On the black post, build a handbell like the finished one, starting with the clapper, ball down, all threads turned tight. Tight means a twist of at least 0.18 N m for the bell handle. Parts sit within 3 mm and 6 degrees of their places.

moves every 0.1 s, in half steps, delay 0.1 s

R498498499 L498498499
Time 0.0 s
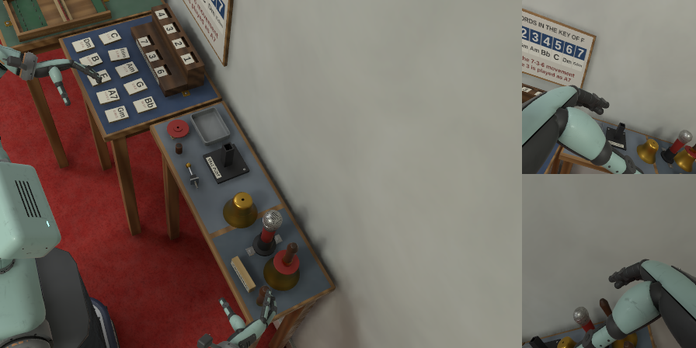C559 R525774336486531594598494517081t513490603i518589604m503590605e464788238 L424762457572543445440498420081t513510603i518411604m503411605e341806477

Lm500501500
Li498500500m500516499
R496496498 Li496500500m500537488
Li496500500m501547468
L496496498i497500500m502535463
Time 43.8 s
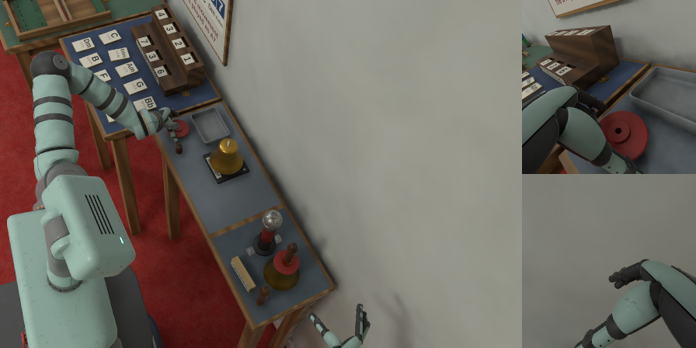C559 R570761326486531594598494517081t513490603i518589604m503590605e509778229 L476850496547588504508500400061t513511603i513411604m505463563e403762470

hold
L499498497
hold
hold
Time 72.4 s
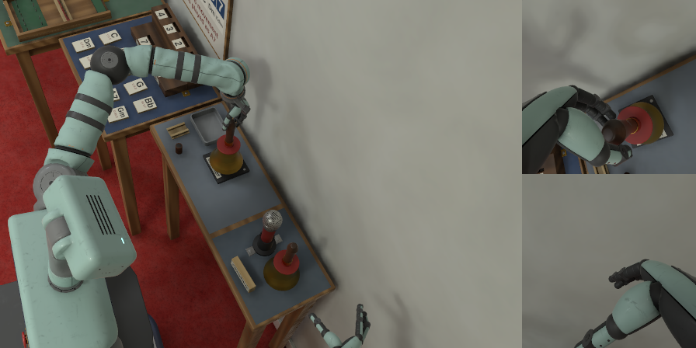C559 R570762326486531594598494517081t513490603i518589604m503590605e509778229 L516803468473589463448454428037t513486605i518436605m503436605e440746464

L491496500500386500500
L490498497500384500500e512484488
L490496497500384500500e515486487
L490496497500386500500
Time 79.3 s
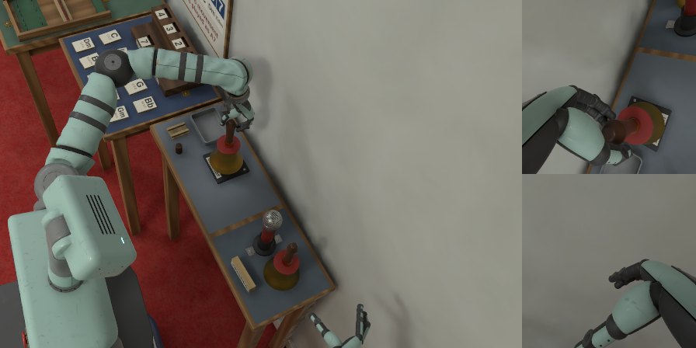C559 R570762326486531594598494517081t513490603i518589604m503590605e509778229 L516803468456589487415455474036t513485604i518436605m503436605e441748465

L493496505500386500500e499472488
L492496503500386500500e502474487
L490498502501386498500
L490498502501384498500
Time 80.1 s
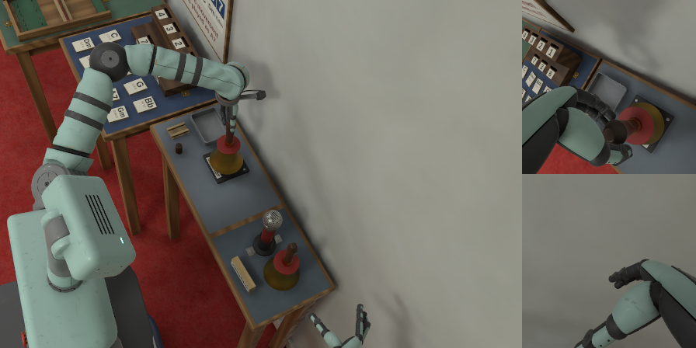C559 R570762326486531594598494517081t513490603i518589604m503590605e508778229 L515803468521589459540454421036t513485604i518436605m503436605e442738460

L495496497500430500500
L496496498500474500500
hold
hold
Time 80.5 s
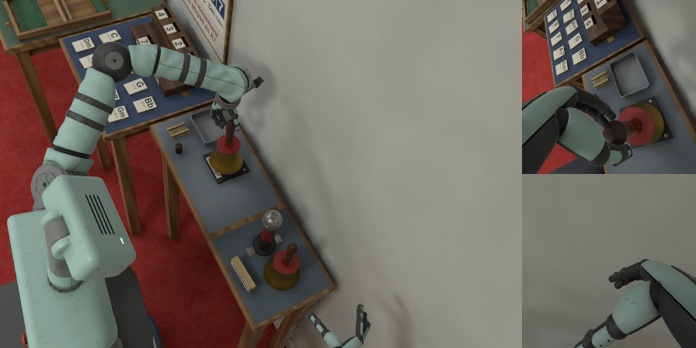C559 R570762326486531594598494517081t513490603i518589604m503590605e508778229 L515803468536589472570454445036t513485604i518436605m503436605e443736458

L500498500499506502500t499497500i500501500m500502500
L500498500499512502500t499495500i500504500m500504500
L500498500500522500500t500495500m500505500
L499498502500532500500t500496500i500504500m500504500
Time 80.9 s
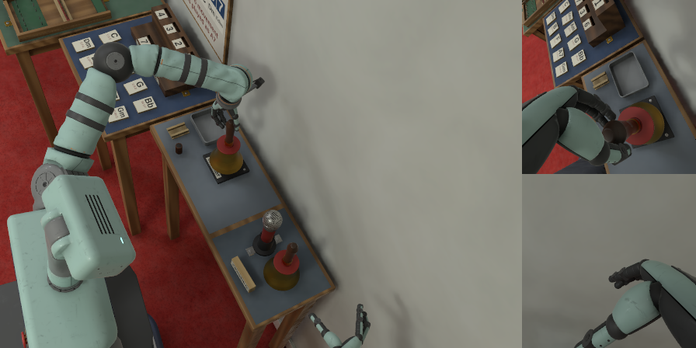C559 R570762326486531594598494517081t513490603i518589604m503590605e508778229 L516803468533589469566455441031t513483604i518438605m503439605e444737458

L499498502500548500500t500499500i500499500m500499500
L501496503500568500500t500493499i500503500m500500499
L503498504500590500500t500487497i500507499m500502499
L505498503499606497500t501484496i499510498m500504499
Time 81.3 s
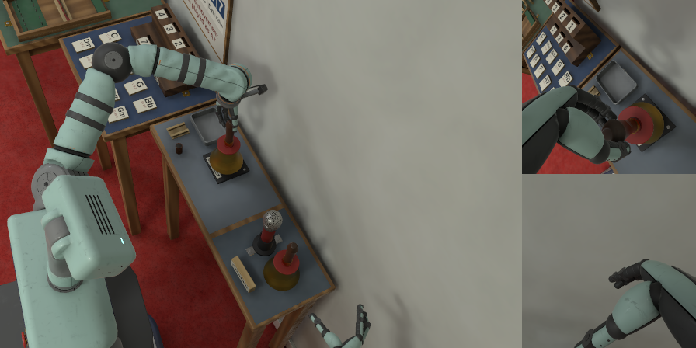C559 R570762326486531594598494517081t513490603i518589604m503590605e508778229 L516803468517589458535455418028t513481604i518439605m503441604e442740461

L506498501499616497500t500486496e493524514
L504498500500616500500t500485496i499511497m501506499
L505498498500616500500
L504498496498618499500
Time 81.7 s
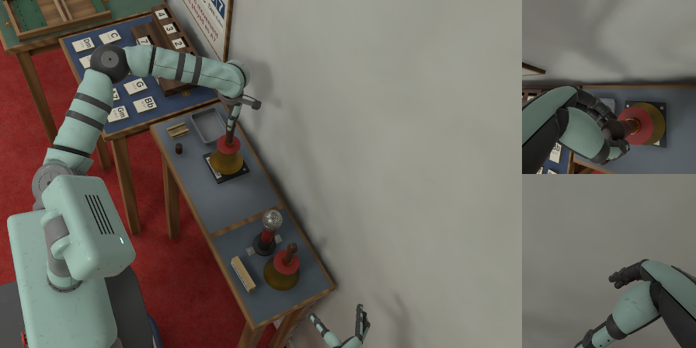C559 R570762326486531594598494517081t513490603i518589604m503590605e509778229 L516803468479589460460455420026t514480604i517440605m503441605e441746464

L504498493498618499500i500510498
L502498492498616499500
L499498493498616499500
L497498492499616502500e516516499
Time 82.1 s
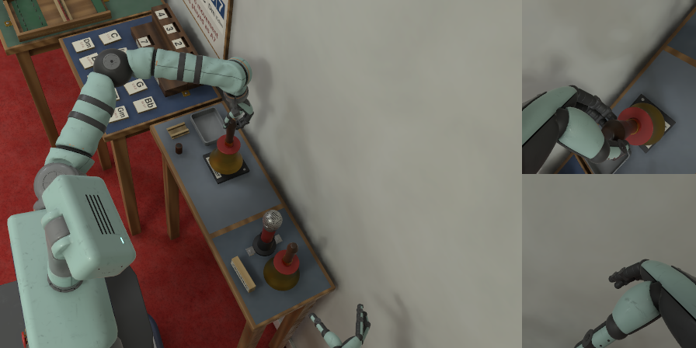C559 R570762326486531594598494517081t513490603i518589604m503590605e508778229 L517803468456589491413455482026t514480604i518441605m503441605e442752466

L495498491499618502500
L495498491499618502500
L493498492500616500500
L492498494500616500500
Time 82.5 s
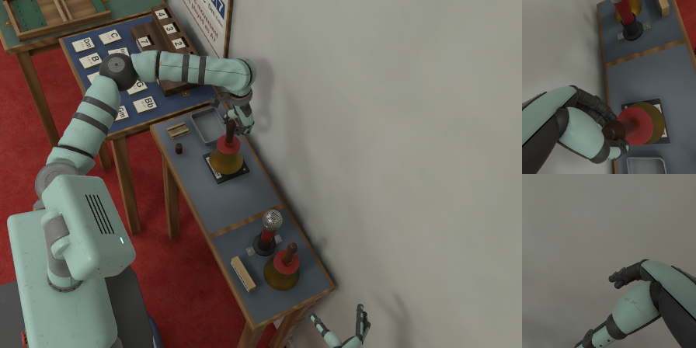C559 R570762326486531594598494517081t513490603i518589604m503590605e508778229 L517803468465589529431454557026t514480604i518441605m504441605e445755466

L491498496499618502500
L490498497499618502500e517512497
L489498499500616500500e513508497
L489498499502616501500t499485496
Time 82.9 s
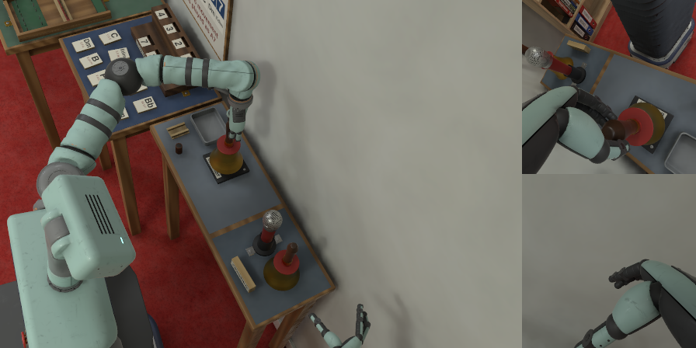C559 R570762326486531594598494517081t513490603i518589604m503590605e508778229 L516803467501589545501455589026t514480604i518441605m504441605e447758466

L488498501502616501500
L491498505500616500500
L492498507500616500500
L495498506502616501500
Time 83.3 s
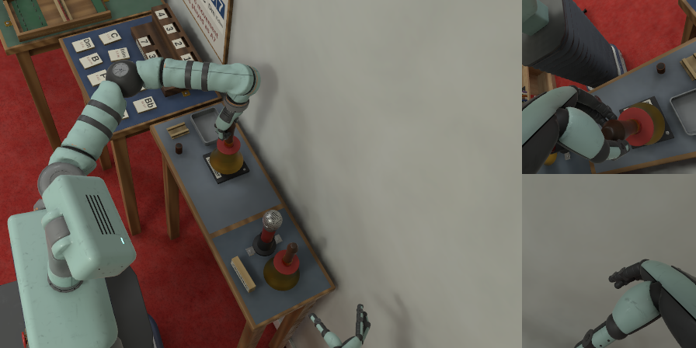C559 R570762326486531594598494517081t513490603i518589604m503590605e508778229 L516803467536589527571455555026t513480604i518441605m504441605e446761467

L495498506503616499500
L496498507501616498500e490516506
L498498508500616500500e493518505
L500498509500606500500e500526504
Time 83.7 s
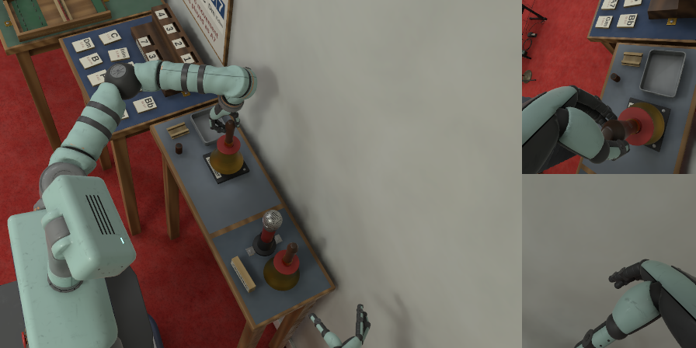C559 R570762326486531594598494517081t513490603i518589604m503590605e508778229 L516803468545589494588455489026t513480604i518441605m504441605e445764468

L500498504501566498500e498520504
L497498501501522498500
hold
hold
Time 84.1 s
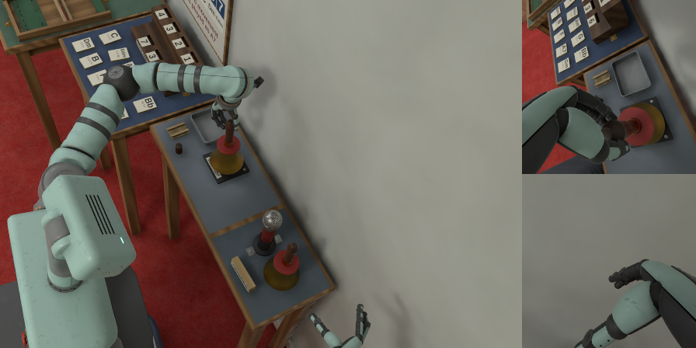C559 R570762326486531594598494517081t513490603i518589604m503590605e508778229 L515803468536589473572455447026t513480604i518441605m504442605e444767469

L498498499499488497500t499488497i500507498m500504499
L496498498499470497500t500496500i500502500m500501500
L496498494499436497500t501500500i500499500m500499500
L497498492500404500500t502501500i500498500
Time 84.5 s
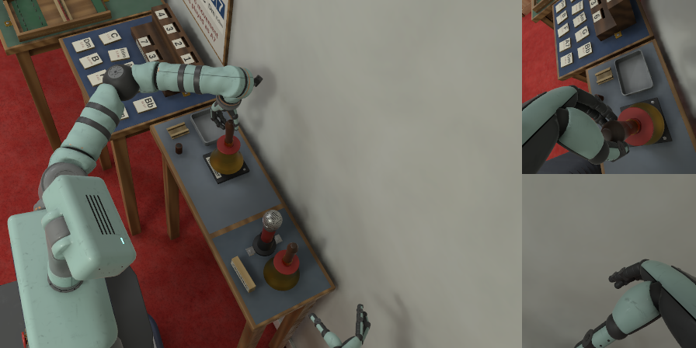C559 R570762326486531594598494517081t513490603i518589604m503590605e508778229 L515803468541589479579454460028t511481605i518441605m504441605e444765469

L497496492500388500500t501501500i500498500m500497500
L497496492498386499500t501502500i500498500m500497500
L500496491498386499500t501503500i500497500m500497500
L501496494500386500500m500498500
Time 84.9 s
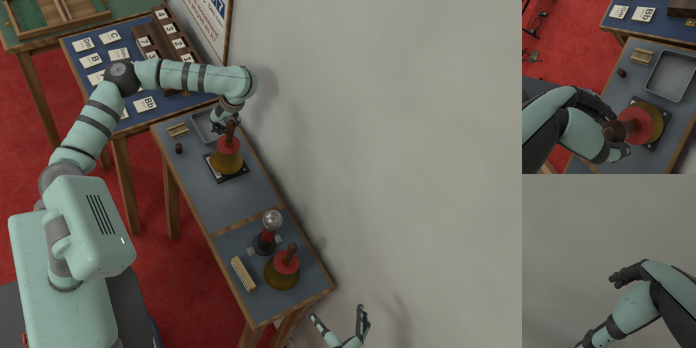C559 R570762326486531594598494517081t513490603i518589604m503590605e508778229 L516803467543589516583454532033t513484605i518438605m503438605e446760467

L503498495500386500500t500502500
L504498496498386499500m500499500
L506496496498386499500m500499500
L504496500498386499500
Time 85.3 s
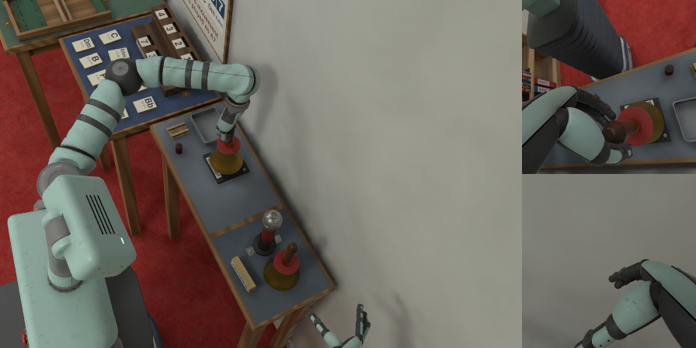C559 R570762326486531594598494517081t513490603i518589604m503590605e508778229 L516803467515589543528454585037t513486605i518436605m503437605e447757466

L504498500498386499500
L505498503500386500500e496484496
L504496504500388500500
L502496505498388499500
